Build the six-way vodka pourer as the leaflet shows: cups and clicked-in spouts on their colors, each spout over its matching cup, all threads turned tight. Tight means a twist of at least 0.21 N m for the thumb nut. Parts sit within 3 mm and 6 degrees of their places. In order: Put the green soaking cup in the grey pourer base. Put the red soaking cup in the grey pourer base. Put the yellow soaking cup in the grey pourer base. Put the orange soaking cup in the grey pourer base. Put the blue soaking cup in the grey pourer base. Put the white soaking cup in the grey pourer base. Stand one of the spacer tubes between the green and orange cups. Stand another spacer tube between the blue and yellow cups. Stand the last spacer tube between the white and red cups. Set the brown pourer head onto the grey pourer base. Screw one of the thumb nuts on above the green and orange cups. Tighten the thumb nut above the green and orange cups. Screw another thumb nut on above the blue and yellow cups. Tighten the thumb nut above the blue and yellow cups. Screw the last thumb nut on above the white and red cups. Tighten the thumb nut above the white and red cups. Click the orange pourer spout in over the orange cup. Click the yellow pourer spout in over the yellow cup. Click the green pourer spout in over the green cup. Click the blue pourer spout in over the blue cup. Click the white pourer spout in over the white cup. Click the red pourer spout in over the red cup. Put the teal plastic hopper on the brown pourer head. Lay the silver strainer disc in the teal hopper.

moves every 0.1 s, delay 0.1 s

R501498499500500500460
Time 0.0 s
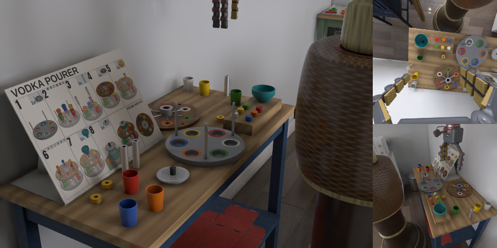C524 R531578621500600500462500407132e578434564

R502502501500500500460
R504507505500500500460
R508517513
R512527522
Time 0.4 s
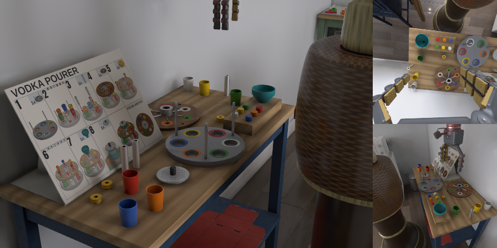C524 R532582624500600500462500407129e577437567

R515537526500500500460
R515542527501500500460
R514545525501500500460
R513546522501500500460
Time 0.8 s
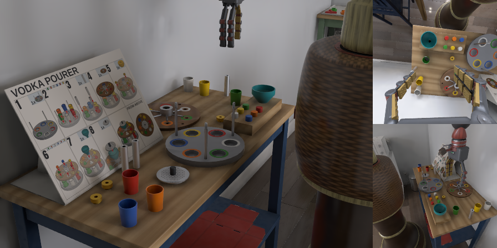C524 R537597634500600499462500407101e575444577

R511548518501500501460
R510550515501500501467
R507550511501500500500
R505547507
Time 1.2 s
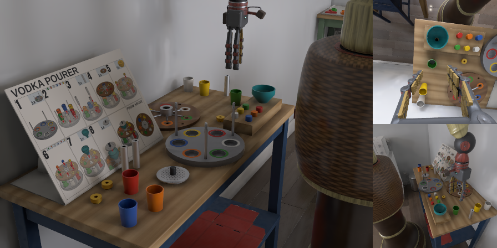C524 R542618642500600499462499407064e572459591

R502538503
R502526499
R501512499
R501503498
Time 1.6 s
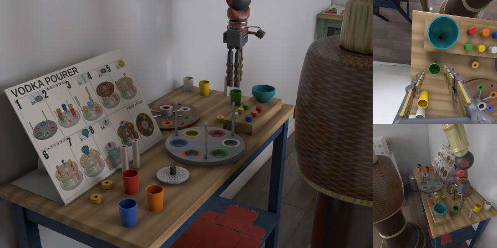C524 R543633644500600499462499407054e569471598

hold
hold
hold
hold
hold
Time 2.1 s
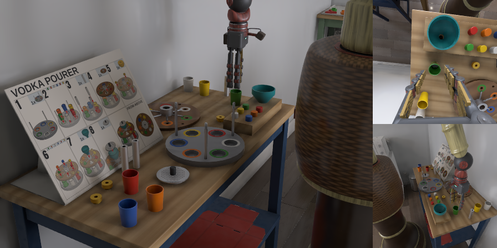C524 R542633644500600500462500407054e569472599

R500496498
hold
R501497498
hold
hold
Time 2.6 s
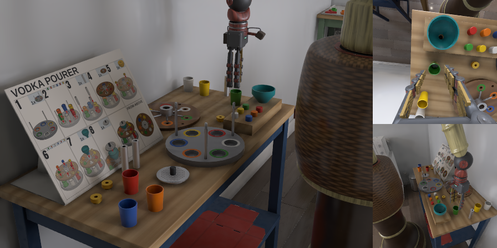C524 R542632644500600500462500407054e569472598

R500502500
R501508500
R501514499
R501517499500500500483
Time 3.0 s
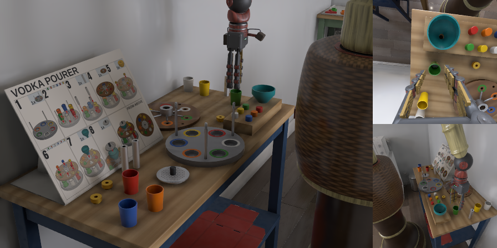C524 R543634644500600500462500407054e568473599

R500514499
R501509498
R500502499
hold
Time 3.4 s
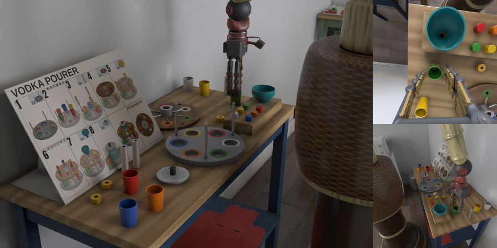C524 R543641644500600500462500407053e567478601

hold
hold
R501499499
hold
R501499499501500500497
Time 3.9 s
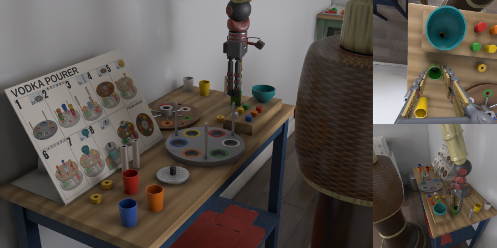C524 R543641644500600500462500407040e567479602

hold
hold
R501491499500500500500
R500482498
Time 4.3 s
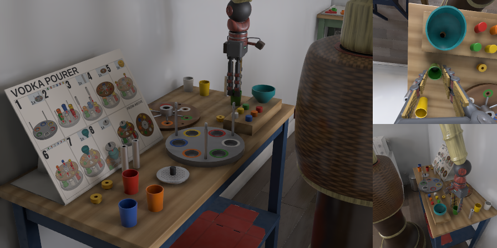C524 R543641644500600500462500407040e567478601

R499467492500498500500
R497457482500496500500
R494455471500494500500
R492460460500493500500
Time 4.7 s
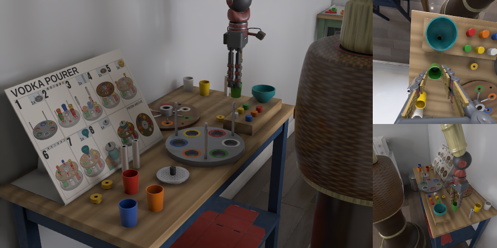C524 R542630641500600500465500406040e569469596

R491468453500493500500
R490472450499493500500
R490477448499493500500
R489479447499494500500
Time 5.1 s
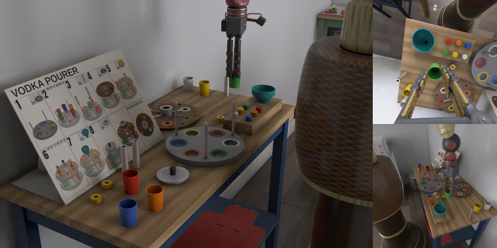C524 R538616623500600501474501403040e569455582

R490483445499494500500
R490484444499493500500
R489487444499493500500
R488488444499493500500
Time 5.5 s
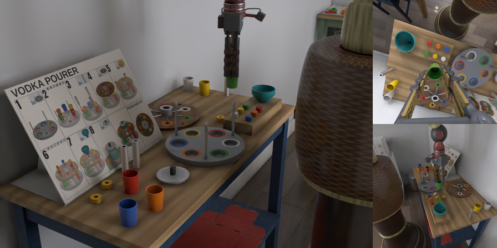C524 R534609601500600501483501401040e567446567

R489491443499493500500
R489493443499493500500
R489496444499493500500
R489498444499493500500
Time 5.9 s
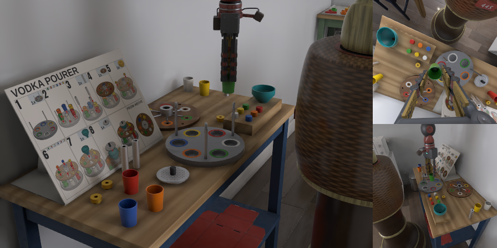C524 R529605578500600501493501400040e566441553

R489501444499494501500
R489504444499494501500
R489510448499493500500
R491518453498493500500
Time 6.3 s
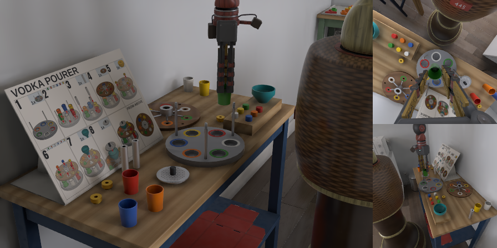C524 R523606552500600502503502400040e560441537

R494529467498495500500
R497537482499497501500
R500544494499498501500
R501545499
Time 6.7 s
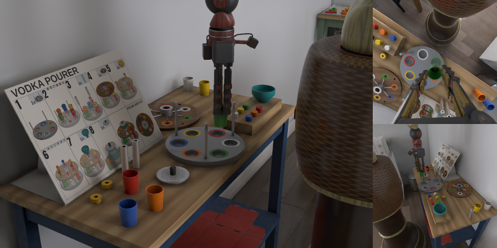C524 R521617540501600501509501400040e551448534

R502536500
R501523500
R501509500
hold
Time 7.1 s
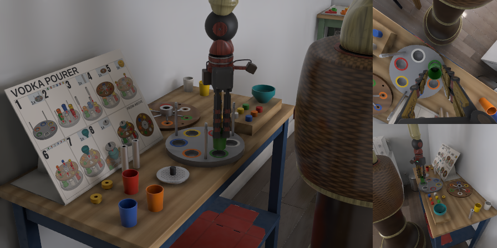C524 R520633540500600500510500401040e541461536

hold
hold
hold
hold
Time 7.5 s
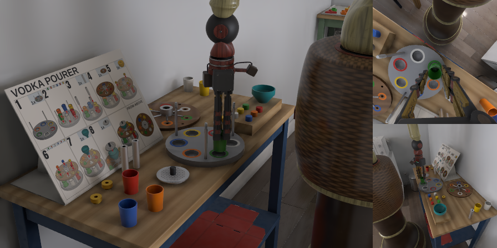C524 R521633540500600500510500401040e541461536

R501499501
R502499502
R502499502
hold
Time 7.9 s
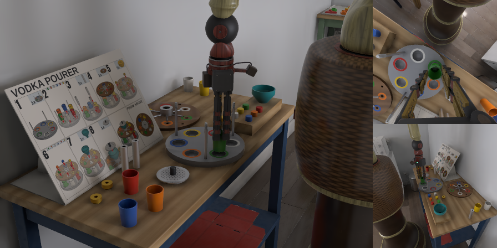C524 R521633540500600500510500401040e541461536

hold
R500504500
R499509499
R500511499
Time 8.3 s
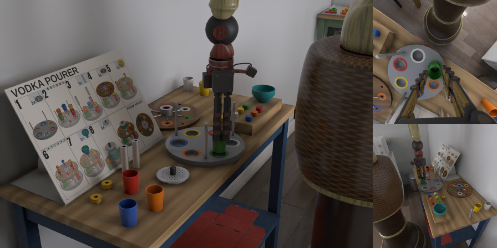C524 R521635540500600500510500401040e540462536

R501509500
R502505501
hold
hold
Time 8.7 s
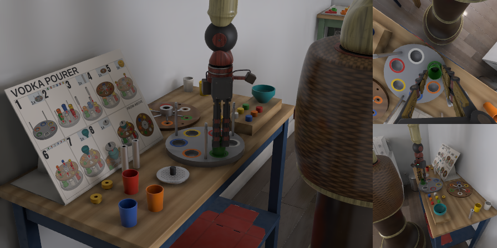C524 R520639540500600500510500401040e538466537

hold
R501499500
hold
hold
hold
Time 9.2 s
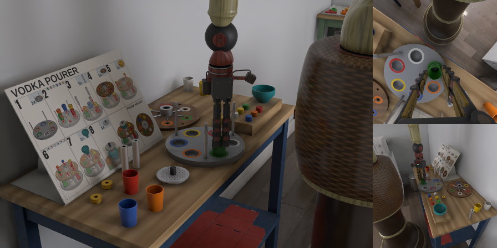C524 R520639540500600500510500401040e538466537

R501499500500500500515
R501498500
hold
R502498500
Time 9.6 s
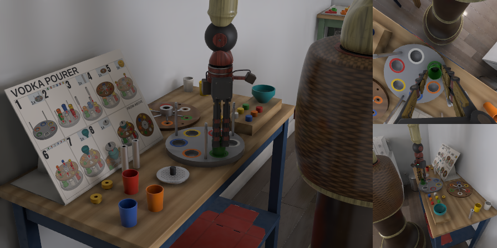C524 R520638540500600500510500401040e538466536

hold
R501497500
R501492501
R501484501
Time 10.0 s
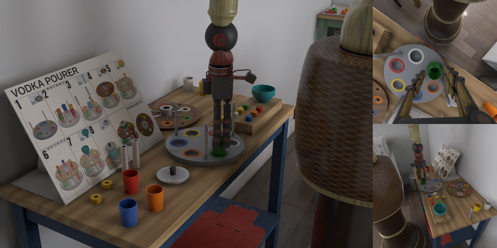C524 R520638540500600500510500401055e538465536

R501470501
R501458500
R502452500
R500454499
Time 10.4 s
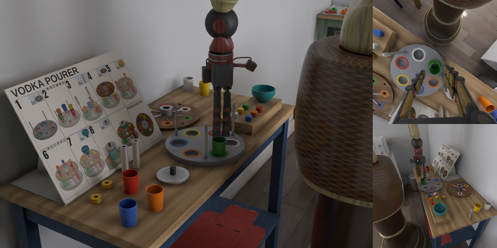C524 R520628540500600500510500401055e544456535

R492465494
R482479488
R470491480
R461499473
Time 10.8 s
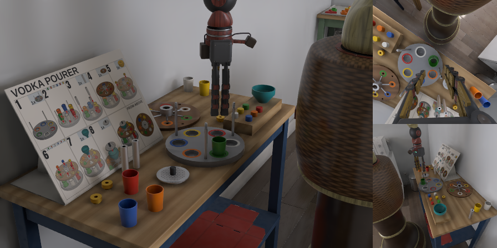C524 R517613537499600500510500401055e553446531

R457504469
R458506468
R460508469
R459510470
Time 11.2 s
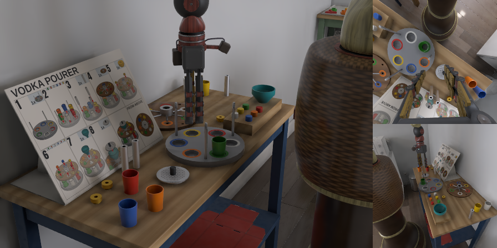C524 R498615523501600501510501401055e542452521

R459513470
R459514470
R459515470
R461517471
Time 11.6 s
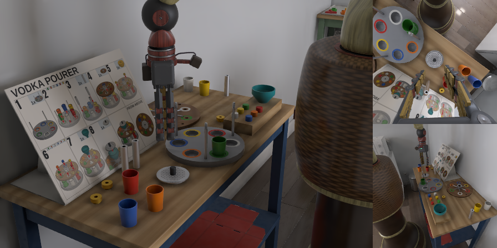C524 R482620512501600501510501401055e534460516

R464520474
R469521478
R480518485
R490513492
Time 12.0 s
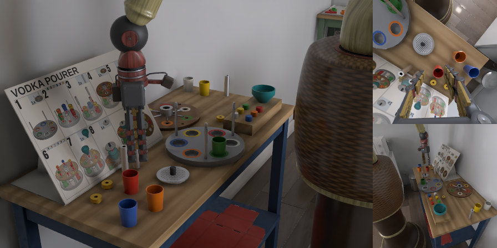C524 R467629500501600501510501401055e525472509

R498506499
R501500501
hold
hold
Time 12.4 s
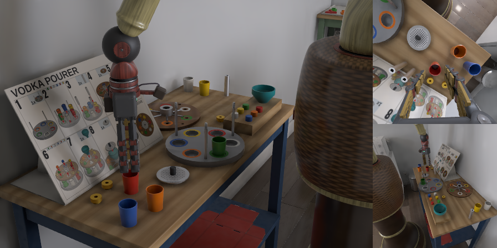C524 R464633498500600500510500401055e522476508

hold
hold
R500503500
R500507500
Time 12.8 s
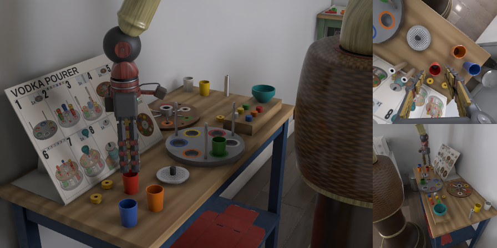C524 R464633498500600500510500401055e522476508

R500514500
R501517500500500500483
R502514501
R501508501
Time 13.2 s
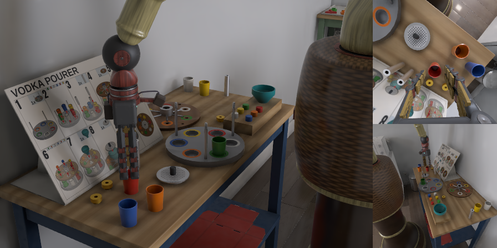C524 R463639498500600500510500401055e520482507

hold
hold
hold
hold
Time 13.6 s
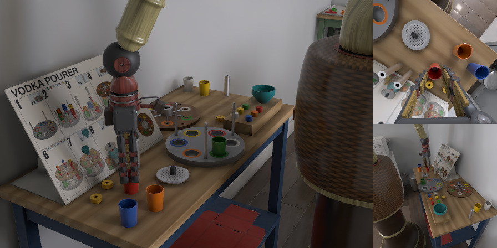C524 R463641498500600500510500401040e519482507

hold
R501498500500500500497
R502494500
R502488501
R505477506
R512467514
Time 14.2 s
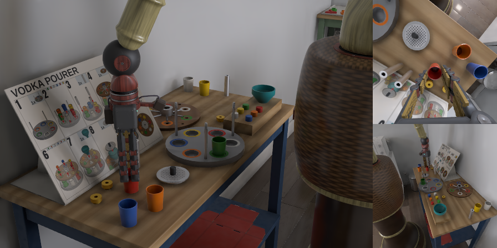C524 R464638498500600500510500401040e521479508

R520463524
R527467533
R531472539
R532477541
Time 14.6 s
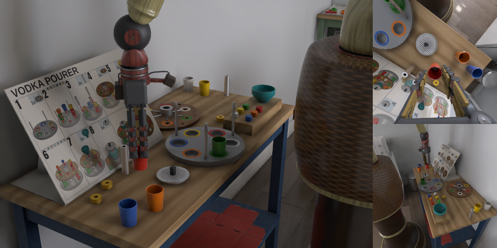C524 R472625509500600500510500401039e529465516

R533481541
R534483541
R534484542
R535486543
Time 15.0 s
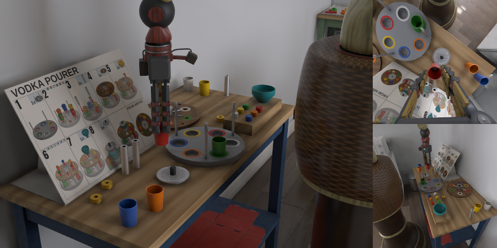C524 R483618524500600500510500401039e536458523

R535488544
R535489544
R535491544
R535492544
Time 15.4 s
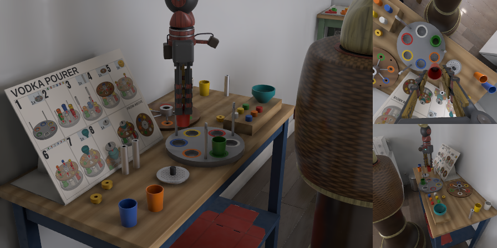C524 R499613544500600500510500401039e547450537

R535494544
R535496544
R534500542
R531504539
